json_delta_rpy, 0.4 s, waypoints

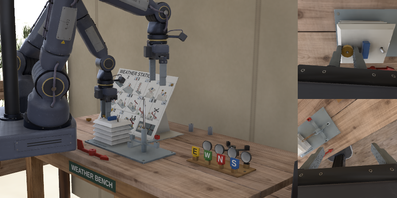R 401 -300 315, 0 0 -100, -21 -98 0, 110. L 369 92 112, -1 0 -100, 17 -98 0, 25. Base. Camera -310 -1598 533, 45 87 -19, 89 -46 0

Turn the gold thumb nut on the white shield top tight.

{"right": {"position": {"x": 0.2, "y": -0.1, "z": -0.1}, "rotation": {"roll": -0.1, "pitch": 0.0, "yaw": 0.0}}, "left": {"position": {"x": 1.4, "y": 0.6, "z": 0.4}, "rotation": {"roll": 0.1, "pitch": -0.5, "yaw": -56.3}, "grip": 0.00}, "base": {"forward": -0.1, "left": 0.1, "turn_left": 0.0}}
